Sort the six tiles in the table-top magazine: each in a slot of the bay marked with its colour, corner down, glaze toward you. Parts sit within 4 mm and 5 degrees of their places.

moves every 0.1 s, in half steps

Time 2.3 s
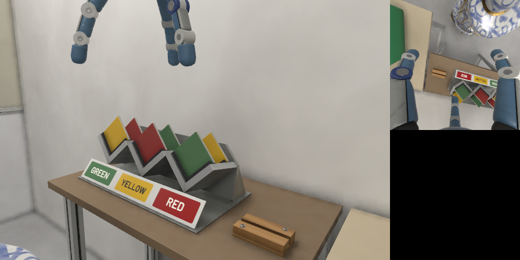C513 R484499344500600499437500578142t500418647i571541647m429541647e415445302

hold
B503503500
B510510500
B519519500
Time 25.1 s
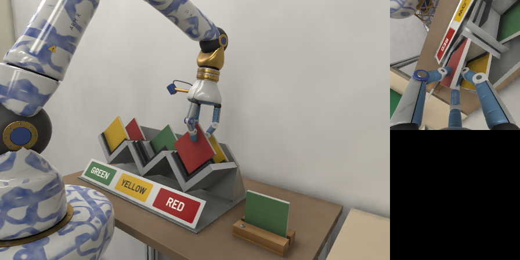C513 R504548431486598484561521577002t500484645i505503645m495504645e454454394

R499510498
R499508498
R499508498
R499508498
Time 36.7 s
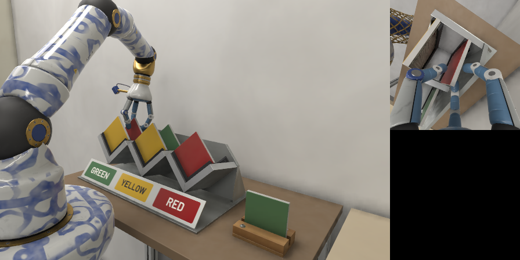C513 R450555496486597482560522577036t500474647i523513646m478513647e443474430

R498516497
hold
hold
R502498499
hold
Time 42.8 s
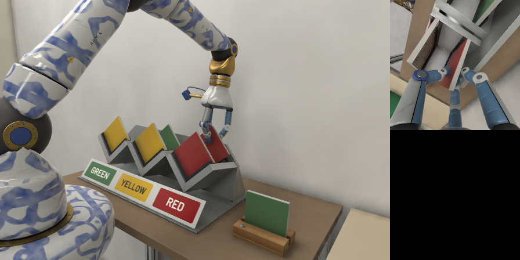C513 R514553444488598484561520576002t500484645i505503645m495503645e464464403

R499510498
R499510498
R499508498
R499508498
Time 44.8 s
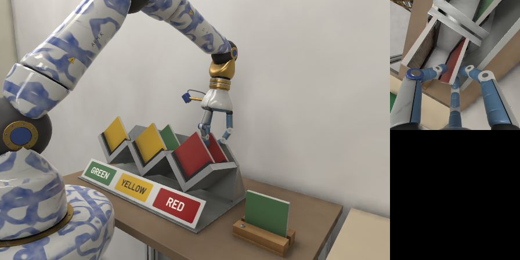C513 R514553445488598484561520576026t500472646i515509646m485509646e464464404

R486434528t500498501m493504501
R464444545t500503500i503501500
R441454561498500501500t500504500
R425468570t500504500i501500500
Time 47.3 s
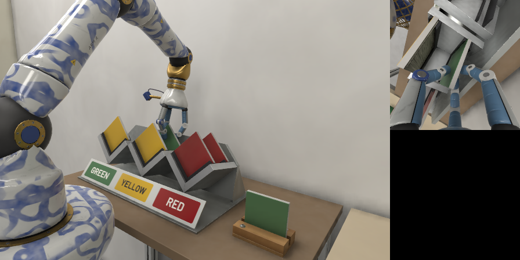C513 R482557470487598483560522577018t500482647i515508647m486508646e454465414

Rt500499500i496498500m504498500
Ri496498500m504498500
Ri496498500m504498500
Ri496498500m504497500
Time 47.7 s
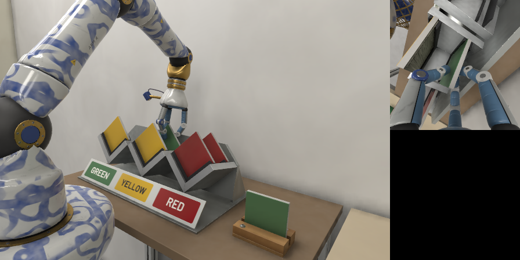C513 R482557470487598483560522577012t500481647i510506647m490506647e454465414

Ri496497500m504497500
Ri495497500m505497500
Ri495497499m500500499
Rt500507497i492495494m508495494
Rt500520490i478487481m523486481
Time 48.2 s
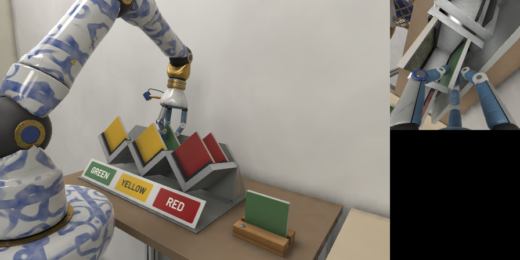C513 R482557470487598483560522577007t500481646i506504647m493504646e454465414

Rt500530482i467480466m534480467
R501496502t500531479i465480463m536479463
R502480503
R505462506
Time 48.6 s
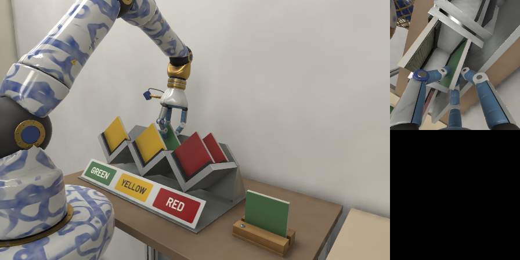C513 R482556470487598483560522577002t500484645i505503645m495503645e454465414

R504438512
R502418519
R487414533
R470422546
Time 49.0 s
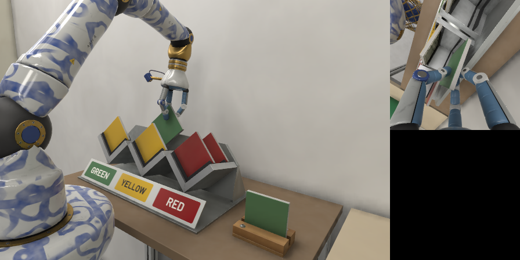C513 R482540474487598483561521577002t500484645i505504645m495503645e453464414

R448440557
R434460561
R425484563
R421504561
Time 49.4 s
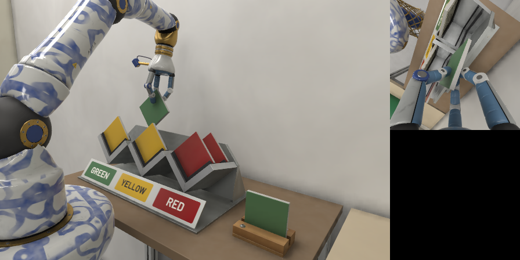C513 R469531488487598483561522577002t500484645i505504645m495503645e448469422

R423528551
R429548542
R445560527
R463560514
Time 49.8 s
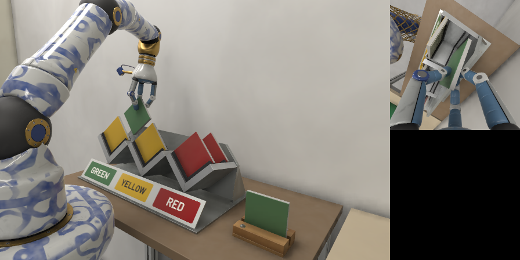C513 R454540497487598482561522577002t500484645i505504645m495503645e443473429

R478550501
R490534497
R498516497
hold
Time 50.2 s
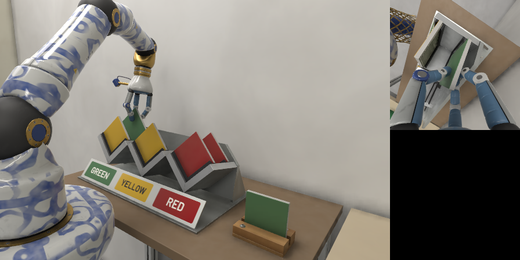C513 R451549497487598483561522577002t500484645i505504645m495504645e443474429

hold
hold
hold
R499502498
R498506497502500499500
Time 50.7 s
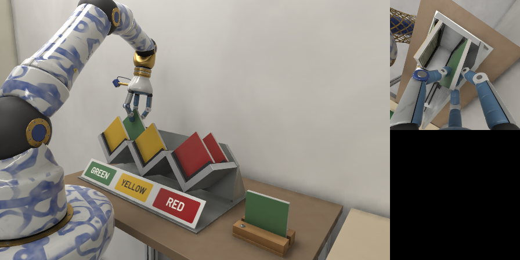C513 R451549497487598483561521577002t500484645i505504645m495504645e443473429

R498508497
R498508497502498499500
R499510498502498499500
R499508498502500499500
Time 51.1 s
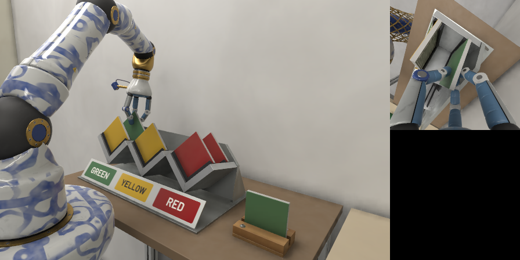C513 R450552496488598484560520577002t500484645i505504645m495504645e442472428

R500508500
R500508500
R500508500
R500508497
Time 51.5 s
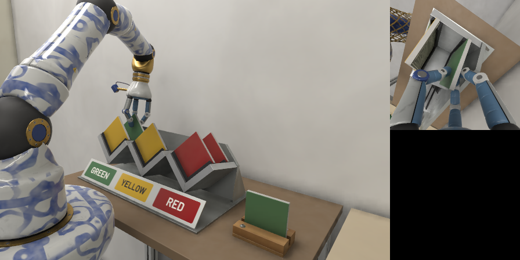C513 R450554496489598484560519577002t500484645i505504645m495504645e442473429

R500510497
R499510498
R499508498
R498508497
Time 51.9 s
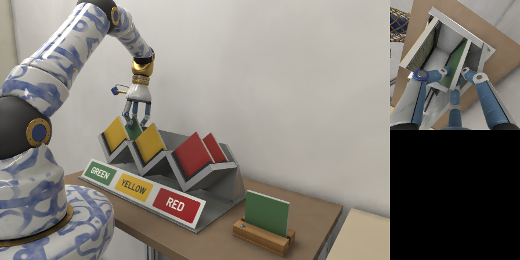C513 R450556496489598484560519577002t500484645i505504645m495504645e442473429

R499508498
R499508498
hold
Rt500529481
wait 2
R500502500t500516492i480488485m520488485
Rt500500499i499500500m501500500
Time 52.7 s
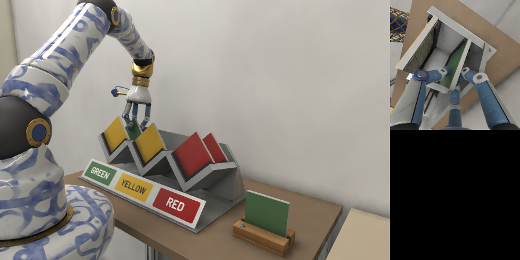C513 R450557496489598484560519577003t500484645i505504645m495504645e442473429

Rt500499500i501500500m499500500
R500504500t500499500i501500500m499500500
Rt500499500i501500499m499500499
R501498502t500498499i502501499m499501499
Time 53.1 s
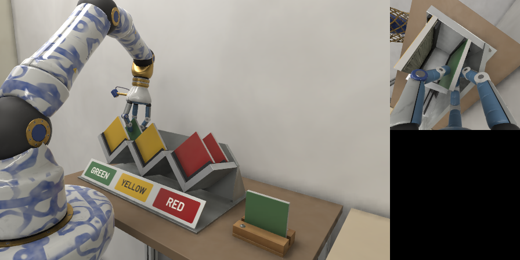C513 R450558496488598484560520577008t500481645i507505646m492505646e442473429

R502480503t500490500i511506500m489506500
R504460505t500486501i514507501m486507501
R504446505t500491501i512506501m488506501
R500438500t500499501i507503501
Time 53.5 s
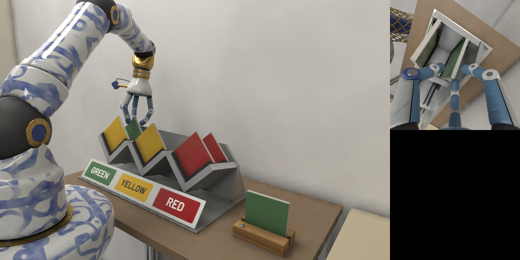C513 R451549497488598484560519577036t500469646i520512646m480512646e442472428

R485438481t500503500
R470442460498500501500t500504500i502501500
R461462449497500502500t500503500
R462486451
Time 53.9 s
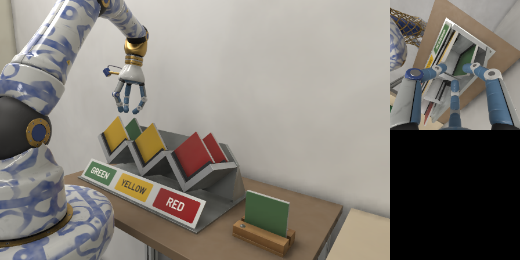C513 R444539489488598484560520577035t500473646i522513646m478513646e439465421

R470514460
R480536475
R486552485
R490556490498500501500
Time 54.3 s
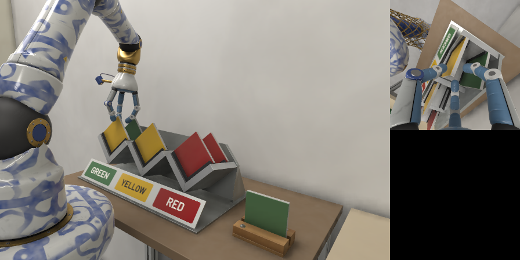C513 R440548483487598483560521577035t500474646i523513646m478513646e437461417

R494546492
R498530494
R499516496
hold
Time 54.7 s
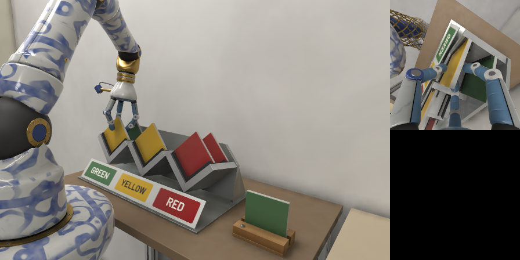C513 R440553482487598483560522577035t500474646i523513646m478513646e438462418

R500500500
hold
Rt500502500i498499500m502499500
Rt500504500i496498500m504498500
Rt500504500i496498500
Rt500504500i496498500m504498500
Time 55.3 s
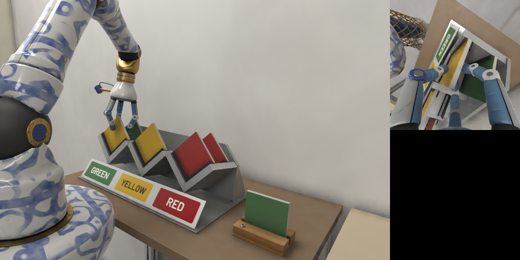C513 R440553482487598483560521577028t500478646i519511646m482511646e438462418

Rt500504500i496498500m504498500
Rt500504500i496498500m504498500
Rt500504500i496497500m504498500
Rt500504500i496497500m504498500
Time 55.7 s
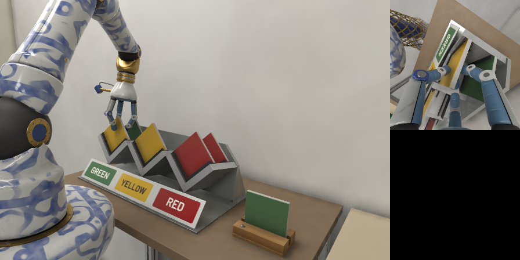C513 R440553482487598483560522577018t500482646i515509647m486508646e438462418

Rt500499500i496497500m504497500
Ri496498500m504497500
Rt500499500i496498500m504497500
Ri495497500m504498500
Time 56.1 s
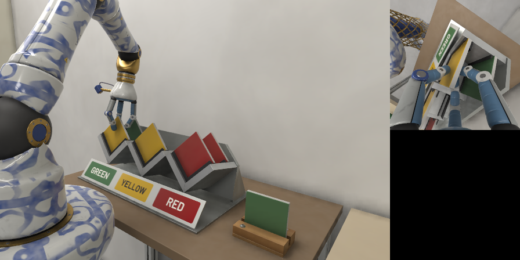C513 R440553482487598483560521577013t500481646i511506647m490506647e438462418

Ri495497500m505497500
Ri495497500m500500499
Rt500501500i498498499m502499499
Rt500514493i484490488m517490488
Rt500526485i471482472m530482474
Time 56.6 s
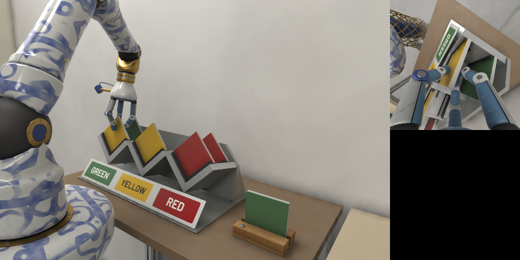C513 R440553482487598483560522577005t500482646i506504647m494504646e438462418

Rt500532478i464479461m536479462
R500494500m535480463
R502480503i465480463m534480464
R506460505t500530480
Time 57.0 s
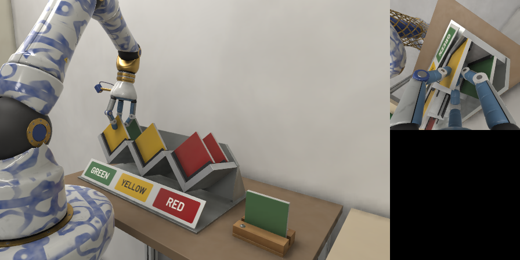C513 R440552483487598483560521577002t500485645i505504645m495504645e438462418

R515436509
R525418509
R545418503
R566426494
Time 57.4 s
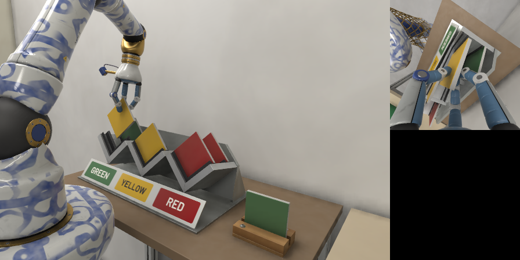C513 R445536484487598483560521577002t500485645i505504645m495504645e439461416

R585448485
R597470478
R599494472
R597514468
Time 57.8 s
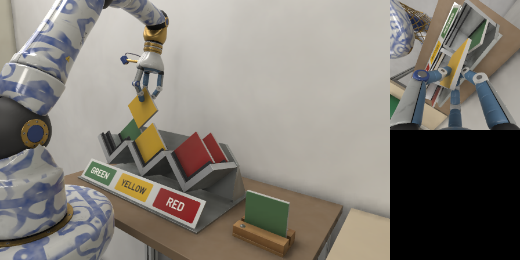C513 R465529480487598483560522577002t500485645i505504645m495504645e445462414

R587536466
R576552467
R555564470
R532564476
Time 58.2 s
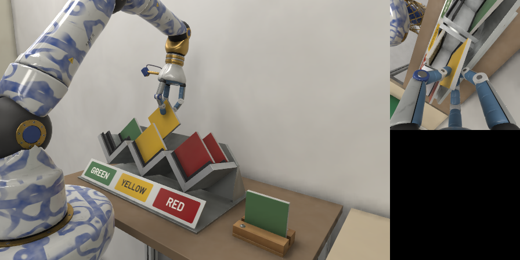C513 R481540473486598483560522577002t500485645i505504645m495504645e452463413

R512552483
R503536490
R499518496
R499504498
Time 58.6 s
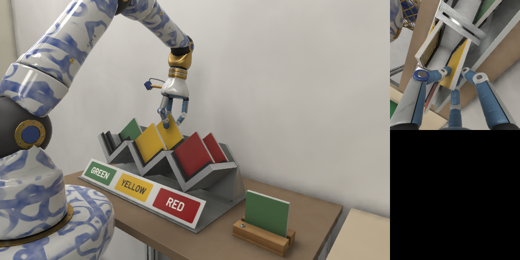C513 R483549471487598483560522577002t500485645i505504645m495504645e453464413

hold
R500498500
hold
R500502500
R499506498
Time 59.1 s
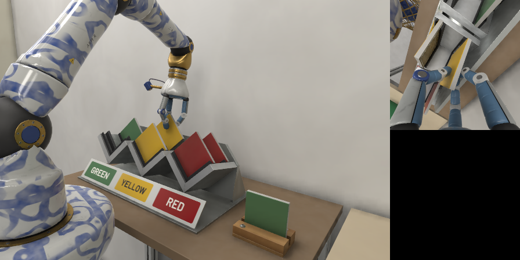C513 R483549471487598483560522577002t500485645i505504645m495504645e453464413

R499510498502502499500
R499510498
R499508498502500499500
R499508498502500499500
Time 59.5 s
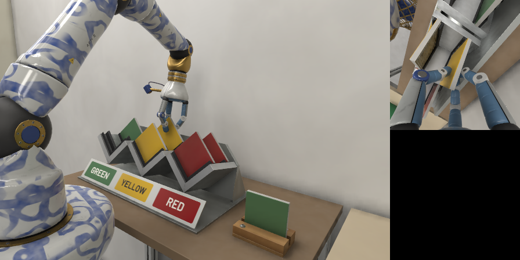C513 R482552470488598484561521577002t500485645i505504645m495504645e453464413

R500508500
R500508500
R499508498
R499508498
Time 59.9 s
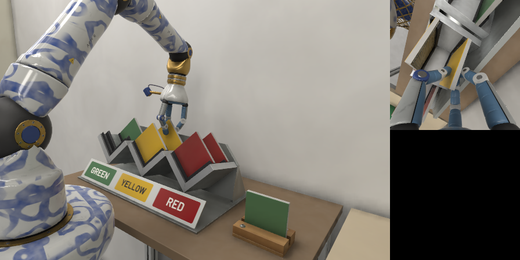C513 R482554470488598484561520577002t500485645i505504645m495504645e453464413

R499508498
R499510498
R499510498
R499508498
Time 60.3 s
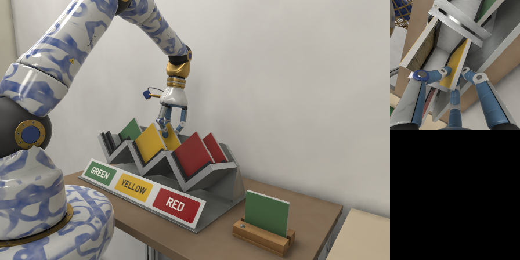C513 R482556470488598484561520577002t500485645i505504645m495504645e453464414

R499508498
R499508498
hold
R500502500
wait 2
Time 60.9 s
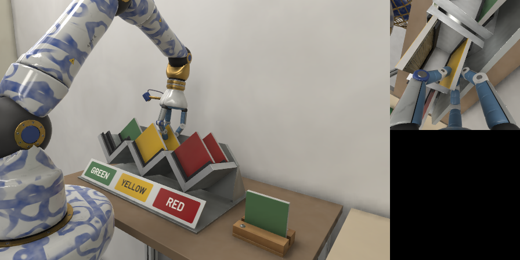C513 R482557470488598484561520577002t500485645i505504645m495504645e453464414

R500504500t500516492i480488485m520488485
R501504502t500499500i499500500m501500500
Ri501500500m499500500
Rt500499500i501501500m499501500
Rt500499499i501501499m499501499
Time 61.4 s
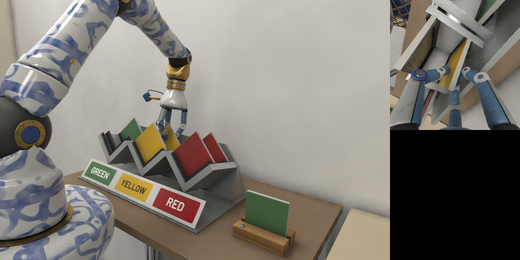C513 R482558470488598484561520577008t500481646i507505646m493505646e453465414

R500498500t500499499i501501499m499501499
R502478503t500491500i511506500m489506500
R506454508t500487501i514508501m486507501
R514434505t500491502
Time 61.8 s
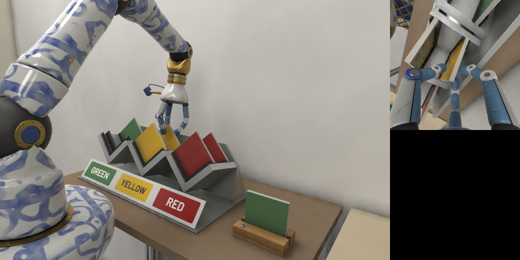C513 R483551471488598484561520577031t500471646i518511646m483510646e453464413

R523422497t500498501m493504501
R538428474501500502500t500503500i503501500
R552442450504500502500t500504500
R562462430508500504500t500503500
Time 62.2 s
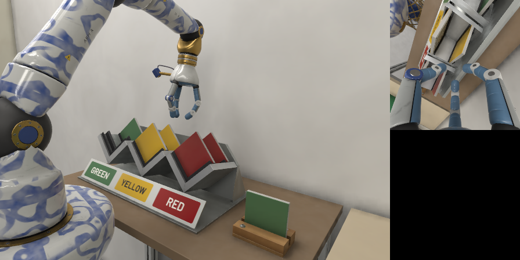C513 R490538466487598486561519577036t500472646i522513647m478513646e454461408

R565480420509502505500t500502500
R567492416512502506500m499500500
R565500414512500506500
R564506413512500506500
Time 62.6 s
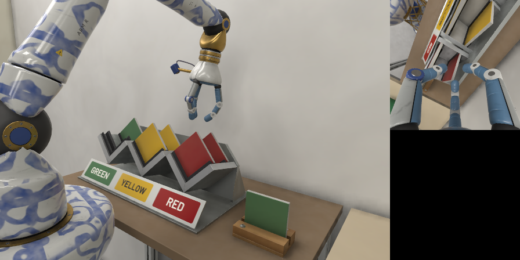C513 R504536448483598495561515578035t500474646i522513646m478513646e457457397

R563512414512502506500
R563516414515502506500
R561520415515502506500
R560524414515502506500
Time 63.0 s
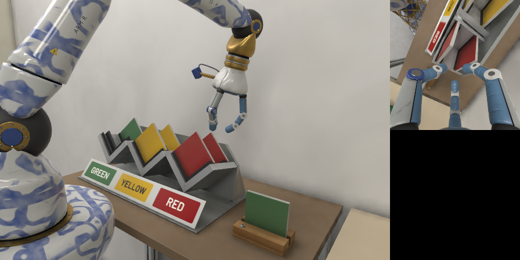C513 R519540428477597507561509579035t500474646i522513646m477513646e462457389

R560528414513500507500
R560530414512500506500
R559534416514502505500
R555538417514502505500
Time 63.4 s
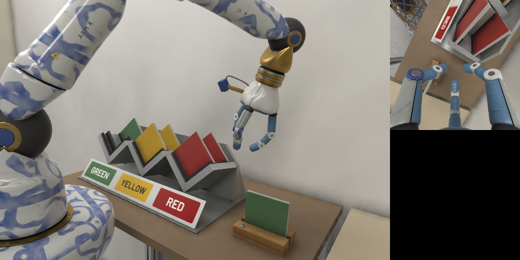C513 R531547410473595517562503579035t500474646i522513646m477513646e472461382

R553542419511502504500
R553550421508500504500
R549556427507500502500
R541566438e547546482
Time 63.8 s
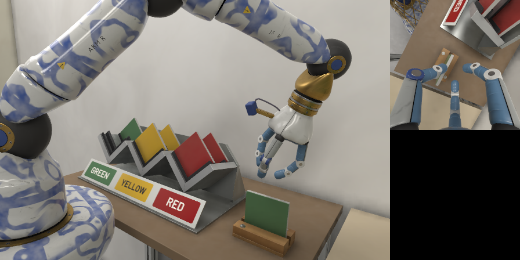C513 R542558394469592523562501579035t500474646i522513646m477513646e484470375

R530574454
R517578477
R507570492
R500556500
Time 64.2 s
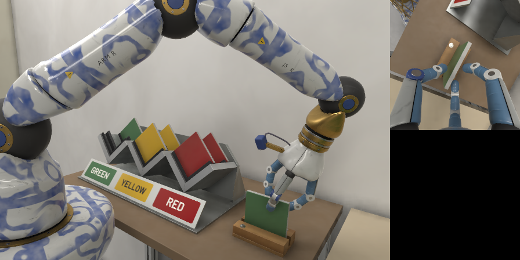C513 R545574389469592523562501579036t500474646i522513646m477513646e491478373

R498536501
R498518501500502500500
R500506500
hold
hold
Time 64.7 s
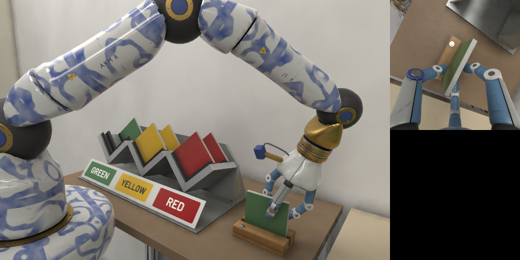C513 R545577389470592524562500578036t500474646i522513646m477513646e492480373

Rt500502500i498499500m502499500
Rt500505500i496498500m504498500
Ri496498500
Rt500505500i496497500m504498500
Rt500505500i496497500m504498500
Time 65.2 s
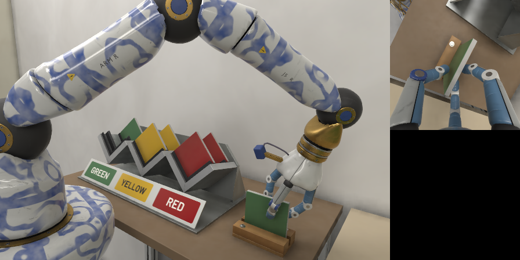C513 R545577389470592524562500578026t500479646i518511647m481511646e492480373

Rt500505500i496497500m504498500
Rt500505500i496498500m504498500
Rt500505500i495498500m504498500
Rt500499500i495498500m504498500
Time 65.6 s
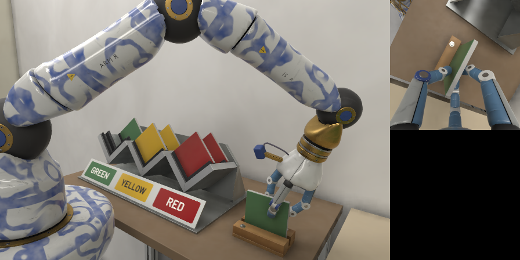C513 R545577389470592524562500578016t500485647i514508647m486509646e492480373

Rt500499500i495497500m504497500
Ri495496499m500499500
Ri495496499
Rt500508496i492494495m508495495
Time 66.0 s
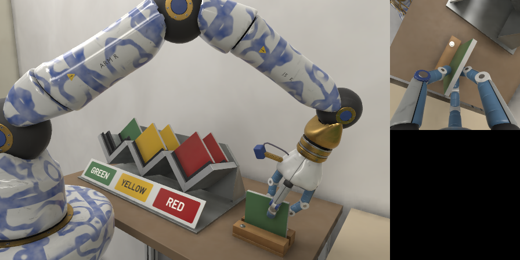C513 R545577389470592524562500578012t500483647i509506647m487507647e492480373

Rt500521488i478486482m524486483
Rt500531479i468480468m534480470
Rt500533476i468479466m530480470
R500494500t500532478i469479468m531480469
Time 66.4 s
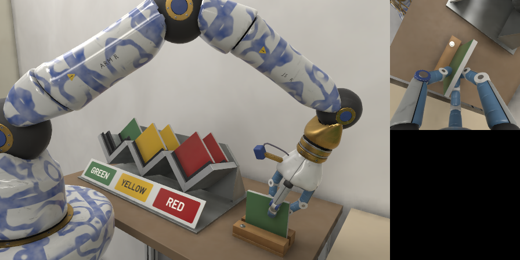C513 R545577389470592523562500578003t500486645i505505644m495505643e492480373

R500478500t500531479i468479466
R500456500
R498430501
R495408504
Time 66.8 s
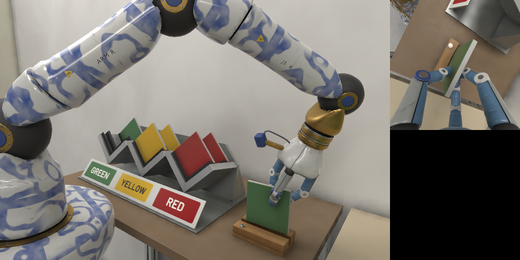C513 R545569390470592523562500578003t500486645i505505644m495505643e490477373

R489396509499498498500
R482394516496498498500
R475394524494498495500
R468398530491498495500
